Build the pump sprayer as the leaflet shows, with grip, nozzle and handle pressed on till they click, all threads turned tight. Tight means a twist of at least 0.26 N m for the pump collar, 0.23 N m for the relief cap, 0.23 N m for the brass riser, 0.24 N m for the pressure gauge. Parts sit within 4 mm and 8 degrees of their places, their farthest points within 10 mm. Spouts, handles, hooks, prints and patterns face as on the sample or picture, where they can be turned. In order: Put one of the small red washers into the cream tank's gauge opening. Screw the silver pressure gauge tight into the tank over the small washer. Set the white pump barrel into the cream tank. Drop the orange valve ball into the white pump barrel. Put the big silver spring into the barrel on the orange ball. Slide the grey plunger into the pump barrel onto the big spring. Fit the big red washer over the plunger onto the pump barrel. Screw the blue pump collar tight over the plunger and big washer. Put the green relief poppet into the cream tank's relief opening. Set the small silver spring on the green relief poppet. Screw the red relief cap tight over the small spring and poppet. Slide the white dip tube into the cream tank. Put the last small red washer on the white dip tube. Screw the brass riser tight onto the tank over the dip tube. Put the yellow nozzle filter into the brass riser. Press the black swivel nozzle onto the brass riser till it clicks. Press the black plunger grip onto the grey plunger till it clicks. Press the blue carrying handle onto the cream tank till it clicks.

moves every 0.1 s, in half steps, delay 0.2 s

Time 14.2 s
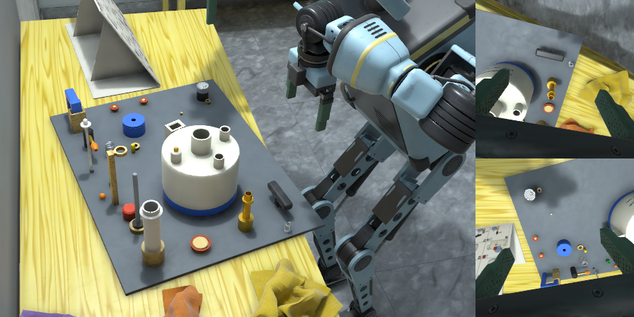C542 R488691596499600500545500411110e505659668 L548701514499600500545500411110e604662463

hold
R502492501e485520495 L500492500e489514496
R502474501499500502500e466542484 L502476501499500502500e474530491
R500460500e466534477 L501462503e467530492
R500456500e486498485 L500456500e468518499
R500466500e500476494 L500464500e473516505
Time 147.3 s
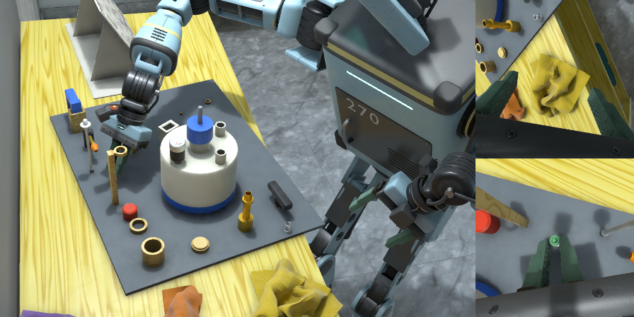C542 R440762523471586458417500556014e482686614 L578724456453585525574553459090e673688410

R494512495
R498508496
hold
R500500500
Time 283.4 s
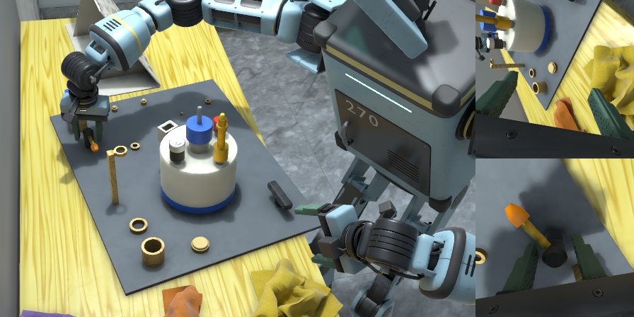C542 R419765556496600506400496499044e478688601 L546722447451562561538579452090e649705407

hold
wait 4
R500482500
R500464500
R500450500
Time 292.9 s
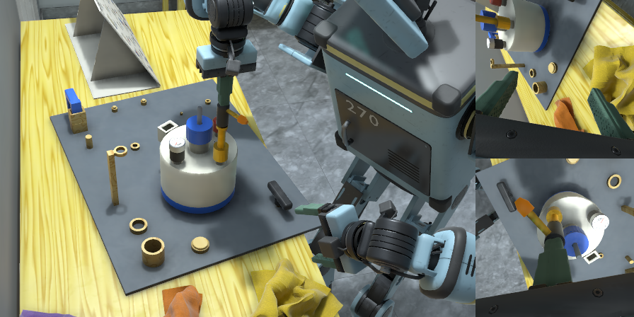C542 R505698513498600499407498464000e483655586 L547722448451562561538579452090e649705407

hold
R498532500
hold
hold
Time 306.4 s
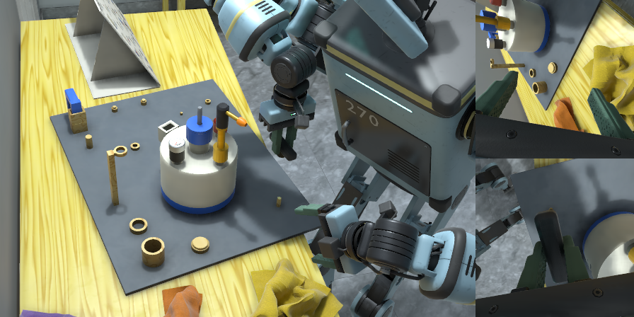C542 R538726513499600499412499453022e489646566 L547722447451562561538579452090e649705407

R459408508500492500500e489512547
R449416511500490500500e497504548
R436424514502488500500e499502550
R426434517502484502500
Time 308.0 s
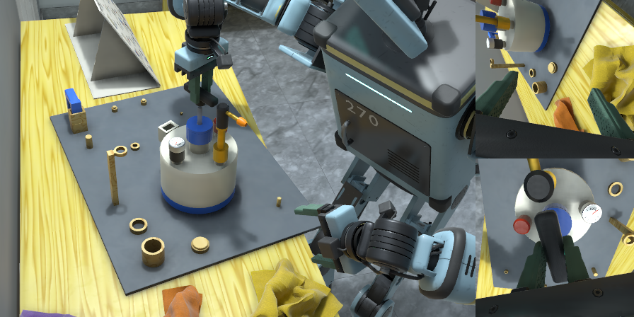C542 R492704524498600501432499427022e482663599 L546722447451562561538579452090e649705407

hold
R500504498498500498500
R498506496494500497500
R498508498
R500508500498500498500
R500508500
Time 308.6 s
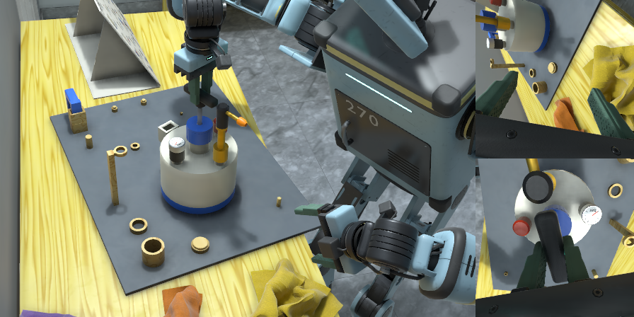C542 R492705524499600499432499427022e481664600 L547722447451562561538579452090e649705407

R500508498
R500510500
R500510500
R500510500
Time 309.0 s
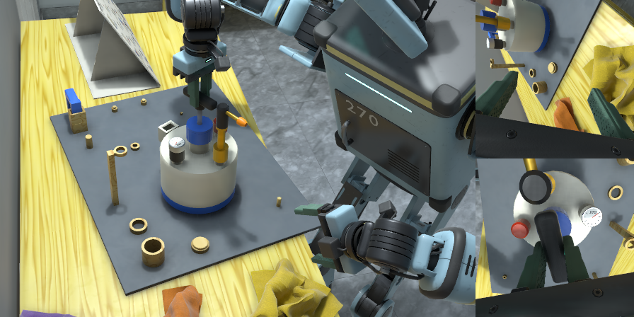C542 R492706523500600498432499427022e481665600 L546722447451562561538579452090e649705407

R500510500
R500510500
R500508500
R500504500
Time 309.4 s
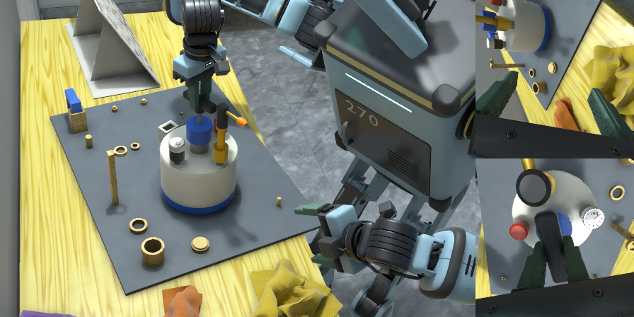C542 R492709523500600498432499427022e481666601 L546722447451562561538579452090e649705407

R500502500
hold
hold
R500504500
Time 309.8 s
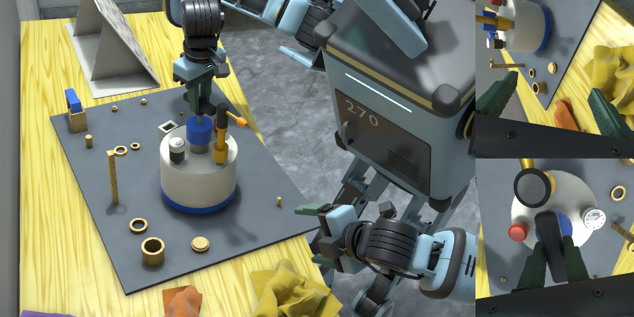C542 R492710524500600498432499427022e481667601 L546722447451562561538579452090e649705407

R500510500
R500514500
R500518500
hold
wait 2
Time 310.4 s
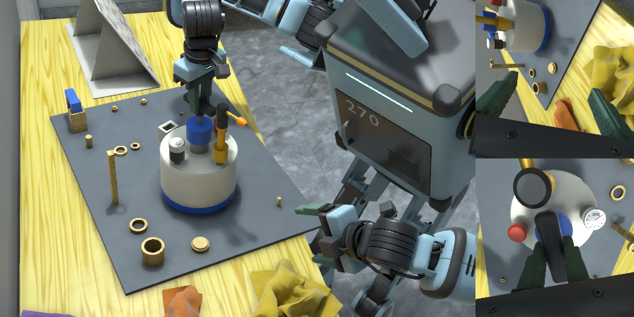C542 R492710524500600498432498427022e481667601 L547722448451562561538579452090e649705407

R500508500
R500500500
R500498498
R500496498
hold
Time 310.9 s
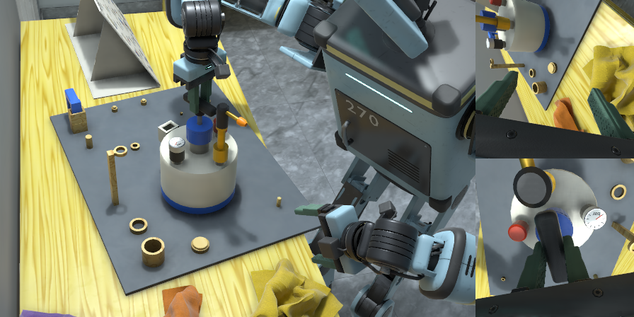C542 R492710524500600498432499427022e481667601 L546722447451562561538579452090e649705407

hold
hold
R500502498498500500500
R500504498496500500510
R500502498498502500508
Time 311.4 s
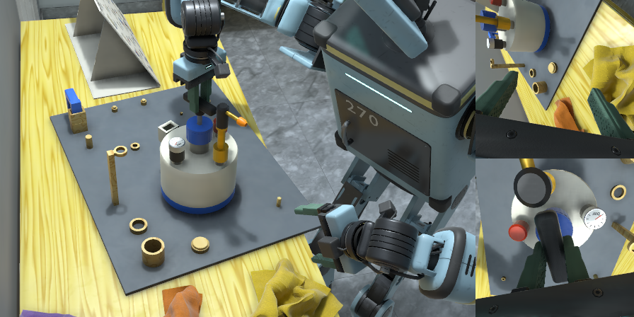C542 R492710524500600499432499427022e481667600 L546722448451562561538579452090e649705407

hold
hold
hold
R500490500
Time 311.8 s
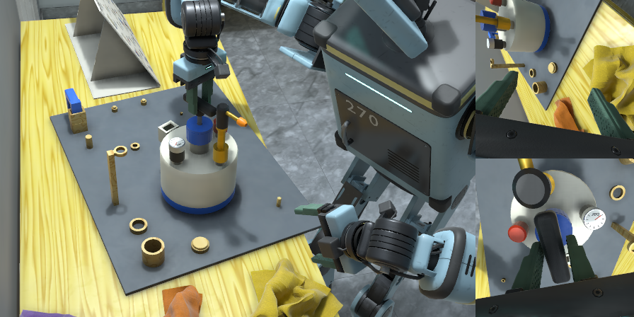C542 R492710523500600498431498427030e481667601 L546722447451562561538579452090e649705407

R500478500
R500468500
R498462502498502500500
R483458512500520500500e507486511
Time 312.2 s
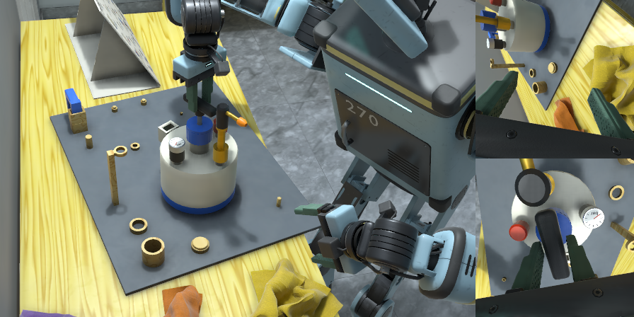C542 R492708523500600498431498427030e481666600 L546722448451562561538579452090e649705407

R463458524500544500514e510486519
R446478533500564498500e509500529
R436500540500578498500e508512537
R431518543502584500500
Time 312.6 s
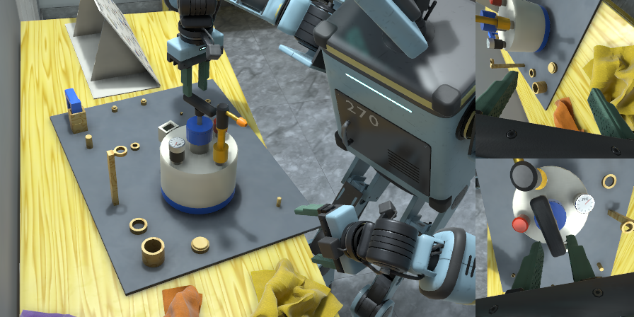C542 R488699526500600497420498440033e482664603 L547722447451562561538579452090e649705407

R429524545500584500500
R431532543500582500500
R431534543502584500500
R431538543502584498500
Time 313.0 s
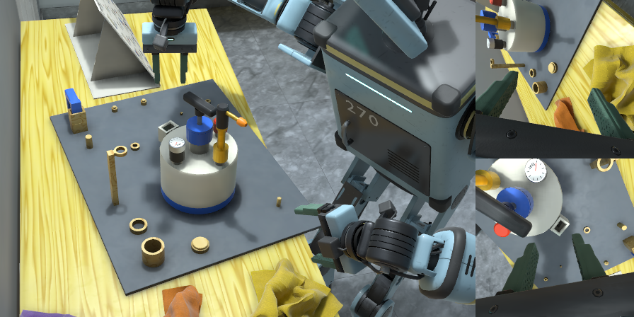C542 R473701535499600497400499497044e484668611 L546722447451562561538579452090e649705407

R431538543500582500500e508514523
R431540543500584500500
R431540543500586500500
R433544543502584500500
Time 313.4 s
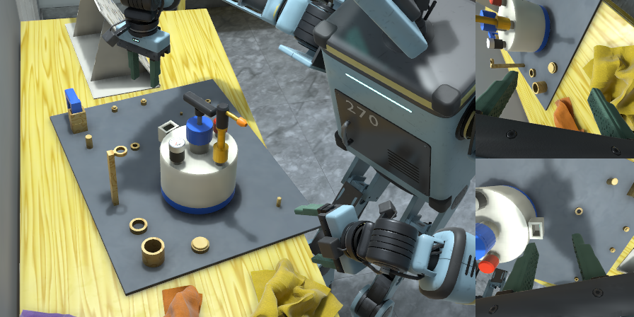C542 R458709545499600498418500558044e485673616 L546722447451562561538579452090e649705407

R431544543500584500500
R431544543500584500500
R431544545500584500500
R431546543500584500500e497504492
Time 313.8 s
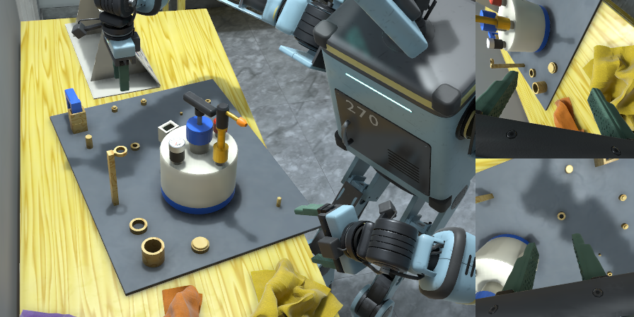C542 R442719554499600499470501595044e486677619 L546722447451562561538579452090e649705408

R431546543500582500500e491500485
R431546543500584500500
R431550541500584500500
R431554541500582500500
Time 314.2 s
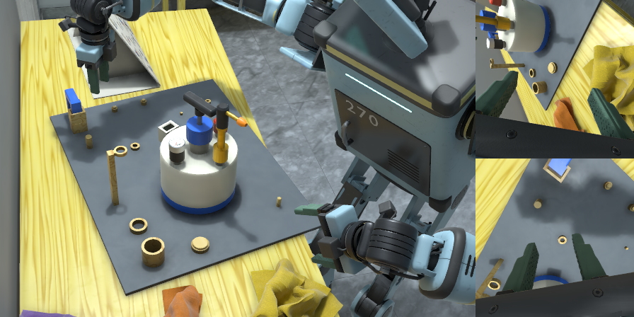C542 R427729564499600499533501594044e485678617 L546722448451562561538579452090e649705407

R438554538500574500500
R457548528500554500500
R477538514500530502500
R491522505500512502500
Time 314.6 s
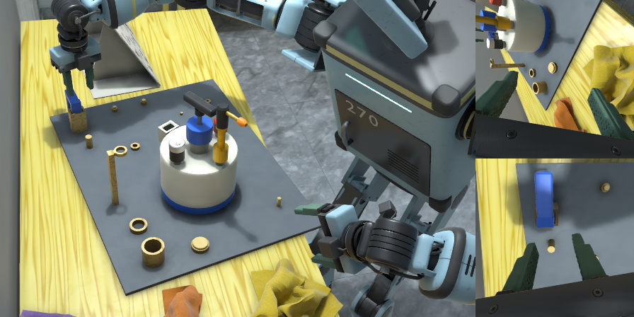C542 R412740573500600499582501558044e481681610 L546722448451562561538579452090e649705407

hold
hold
hold
R499514494496500498500
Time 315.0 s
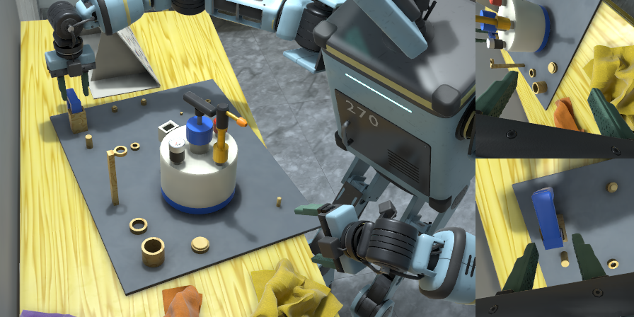C542 R409746575499600499589501545044e480683607 L547722447451562561538579452090e649705407

R497530490492500495500
R497534492
R498528496
R500516498
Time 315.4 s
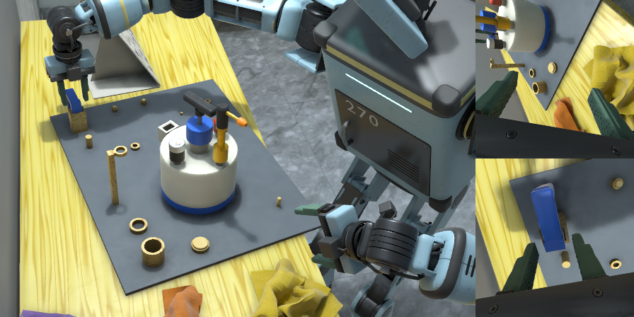C542 R409750574501600495589501545044e479685606 L546722447451562561538579452090e649705407

hold
hold
R500500500500500500460
R500500500500500500460
R500500500500500500460
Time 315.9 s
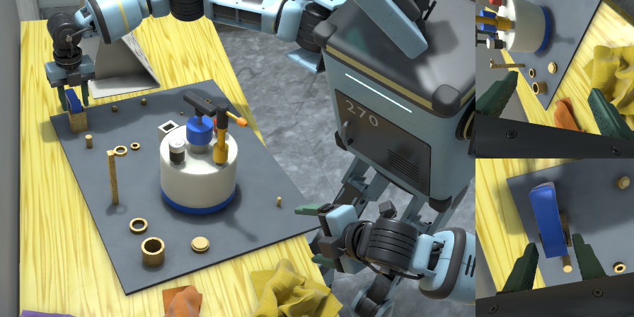C542 R409753573501600495589501546044e479686605 L547722447451562561538579452090e649705407

R500500500
hold
hold
R500482500
R500462500
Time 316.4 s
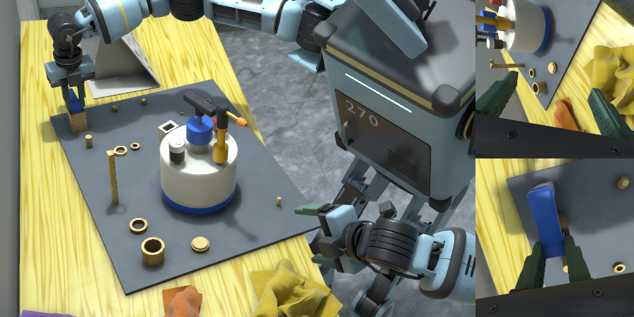C542 R409753573501600495589501546024e479686605 L546722447451562561538579452090e649705407

R500446500
R504440498
R521434488500498498500e508470517
R543432476500494498500e515470534
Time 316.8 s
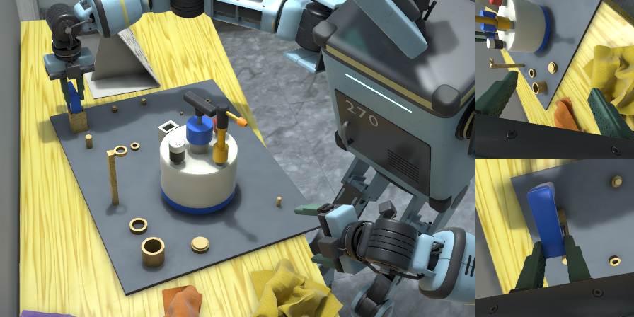C542 R409746573501600495589501546024e480684606 L546722448451562561538579452090e649705407

R564444466502490500500e522484544
R576458461502488500500e522492544
R583466458500486500500
R583472456500486500500
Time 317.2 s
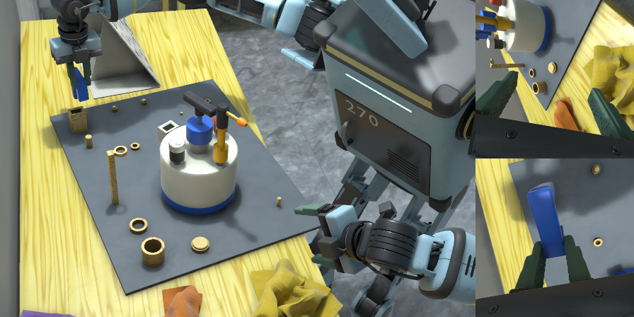C542 R418732569501600496587501549024e483679613 L546722447451562561538579452090e649705407

R585478454502486498500
R585478454502488498500
R587480455502486500500
R587482455502486500500
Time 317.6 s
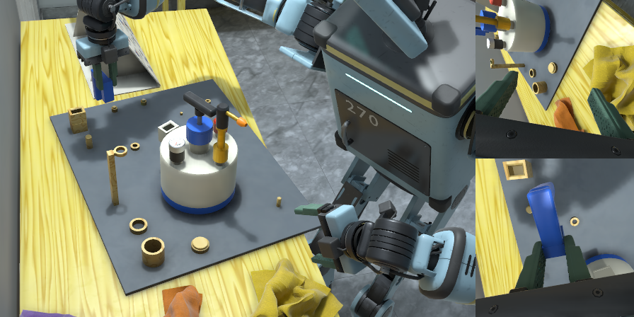C542 R436725560500600497582501558024e486678620 L546722448451562561538579452090e649705407

R587486455500486500500e500490496
R587490455500486500500e500484496
R585496456502488500500
R579502458502488500500
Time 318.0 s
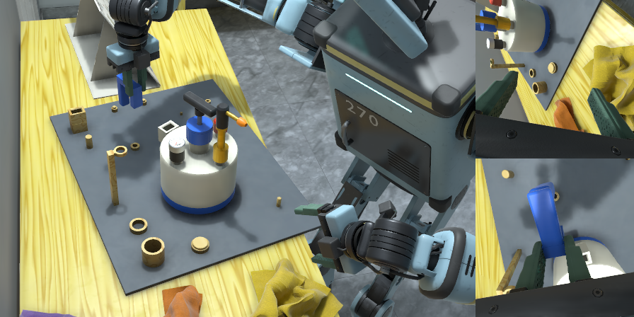C542 R455721550499600499575501566024e487678621 L546722448451562561538579452090e649705407

R555514471500490498500
R528522485
R511518493
hold
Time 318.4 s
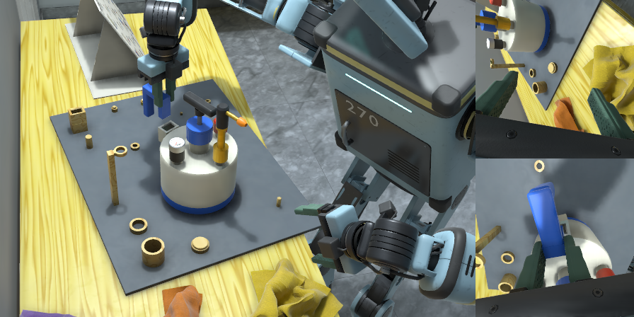C542 R471722542499600500569501572024e486675618 L547722447451562561538579452090e649705407

R500500500
hold
hold
R500504502502500504500
R500508502503500506500
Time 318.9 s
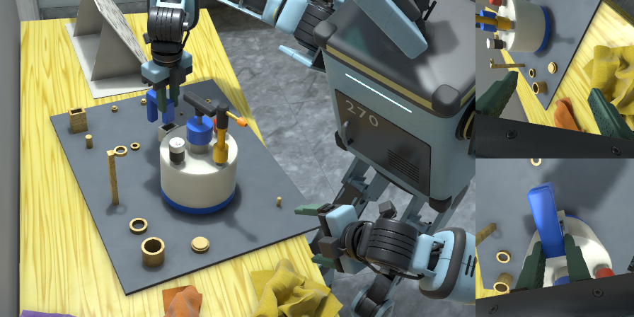C542 R472724541499600499569501573024e485676618 L546722447451562561538579452090e649705407

R500510500
R498510500
R500510500
R500510500
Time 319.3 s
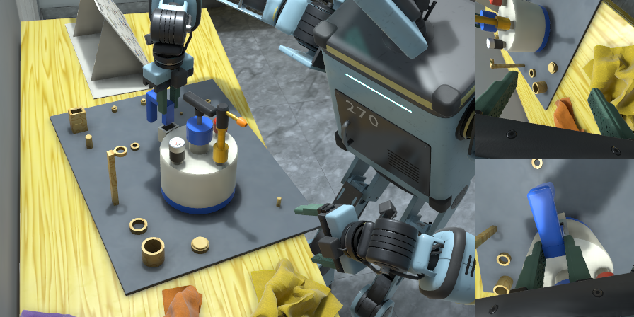C542 R472726541497600501569502573024e485676618 L547722447451562561538579452090e649705407

R500512500
R500512502
R500510502
R500512502
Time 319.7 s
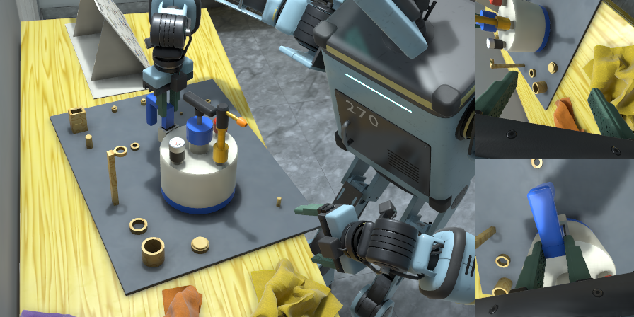C542 R472728541497600501569502573024e485677618 L546722447451562561538579452090e649705407

R498514502
R498514502
R500512502
R500512502
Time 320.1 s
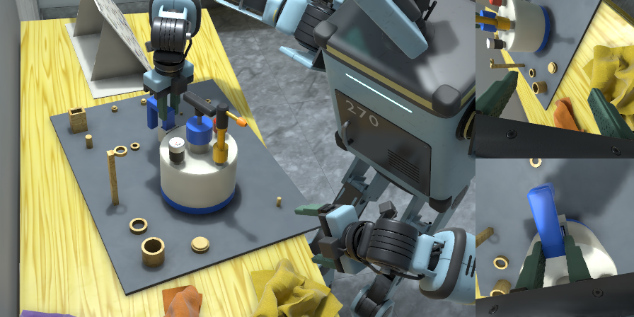C542 R472730541497600501569502573024e485677618 L547722447451562561538579452090e649705407

R500510500
R498510500
R498510500
R500510500
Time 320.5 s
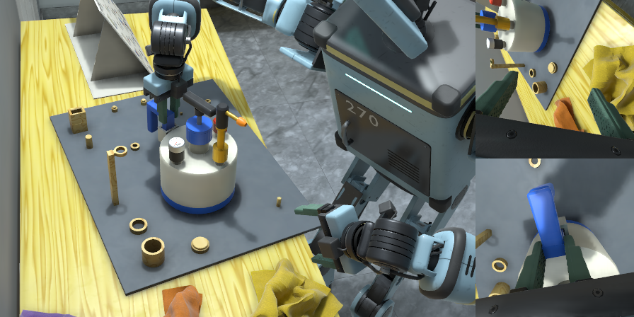C542 R472733541497600501569502572024e485678618 L547722447451562561538579452090e649705407

R500512502
R500512502
R500512500
R500510500
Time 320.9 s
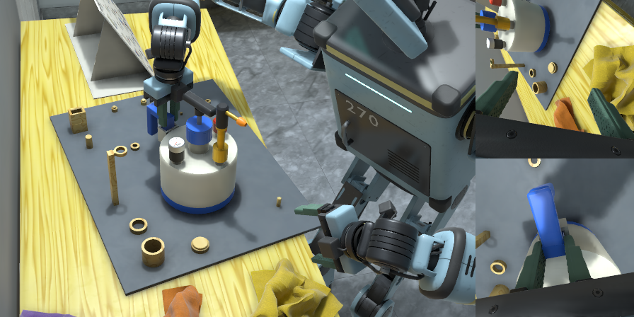C542 R472735541497600501569502573024e485679618 L546722447451562561538579452090e649705407

hold
hold
R500514500502500500500
R500522500
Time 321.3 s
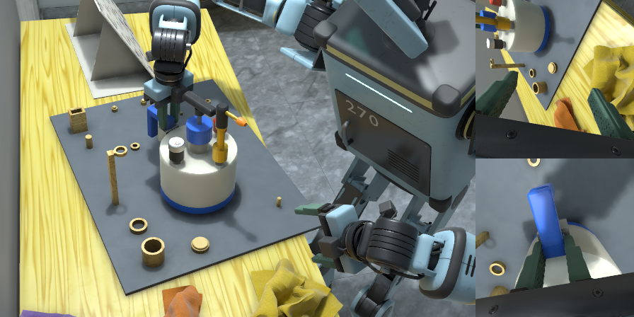C542 R472737541497600500569502573024e485679618 L547722448451562561538579452090e649705407

hold
hold
hold
hold
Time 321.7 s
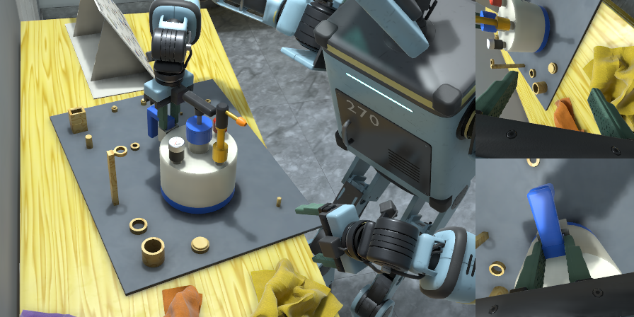C542 R472737541497600500569502572024e485679618 L547722448451562561538579452090e649705407

hold
R500510500
R500502500
R500498500
R500496498
hold
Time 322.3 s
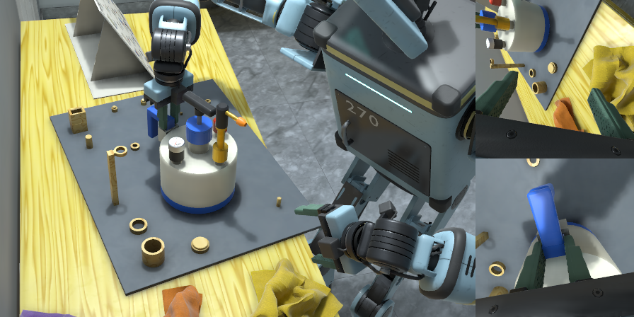C542 R472737541497600501569502572024e485680618 L546722447451562561538579452090e649705407

R500498500502500502500
hold
hold
hold
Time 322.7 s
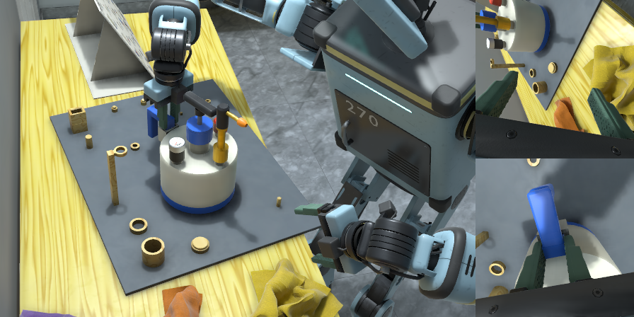C542 R472737541497600501569502573024e485679618 L546722447451562561538579452090e649705407

R500500500
R500502500502500502510
R500502500502500502508
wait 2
R500498500
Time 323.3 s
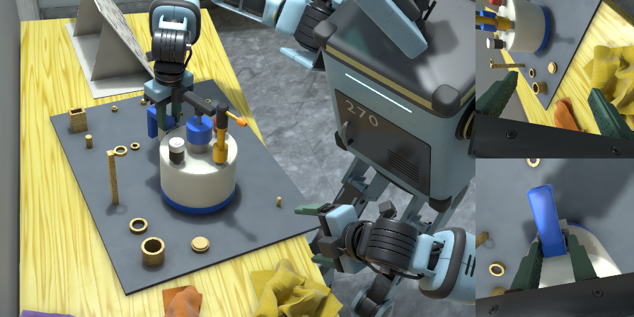C542 R472737541496600501569502573032e485679618 L546722448451562561538579452090e649705407

R500486500
R500470498e502484498
R500456498
R500446500
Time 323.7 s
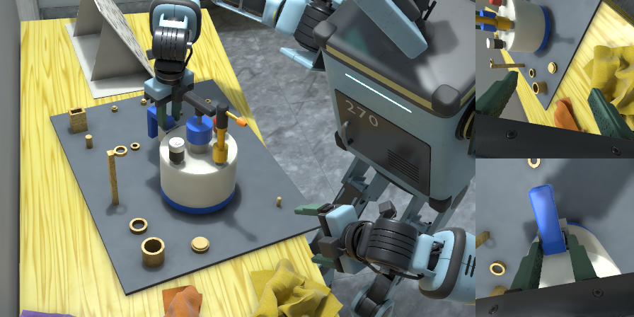C542 R473735541496600501569502572032e485679618 L546722448451562561538579452090e649705407

R500432500
R500418498500500500540
R502416498500500500540
R504422498500500498540
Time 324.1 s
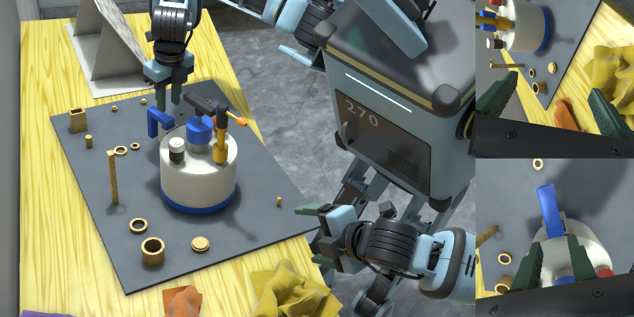C542 R473721541496600501569502572032e485675617 L546722448451562561538579452090e649705407

R502442498500500498528e501474488
R502460498e503476492
R500480498e502486496
R500494500e500496498
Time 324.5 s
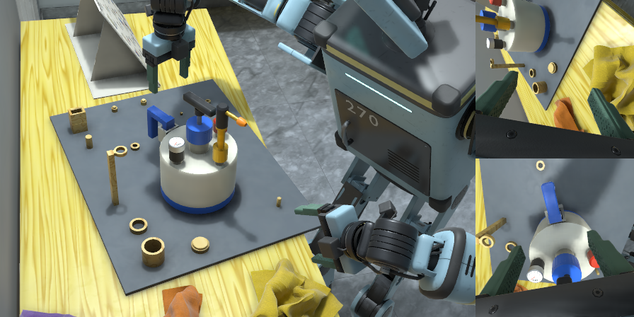C542 R473706541497600501569502572080e485670615 L546722447451562561538579452090e649705407

Re498504498
hold
hold
hold
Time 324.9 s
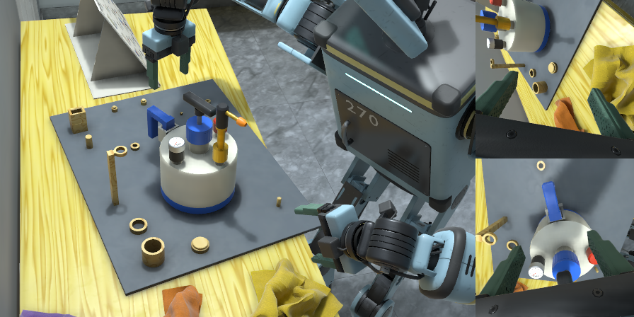C542 R473704541497600501569501572080e486668615 L546722448451562561538579452090e649705407

hold
hold
hold
hold
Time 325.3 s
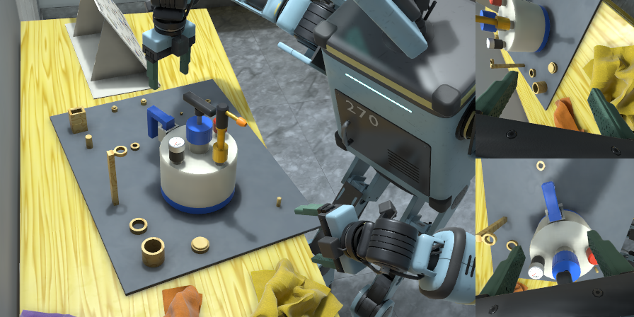C542 R473704541497600501569501572080e486669615 L546722447451562561538579452090e649705407

hold
hold
hold
hold
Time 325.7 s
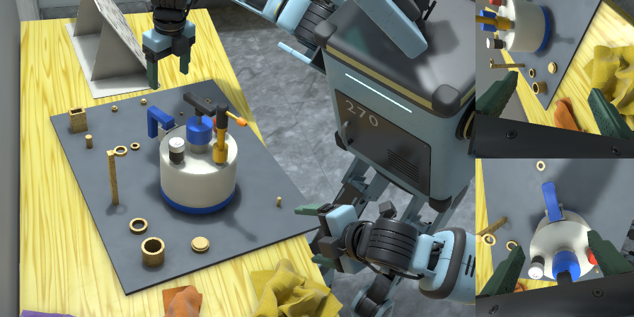C542 R473704541497600501569501572080e486669615 L546722447451562561538579452090e649705407

done
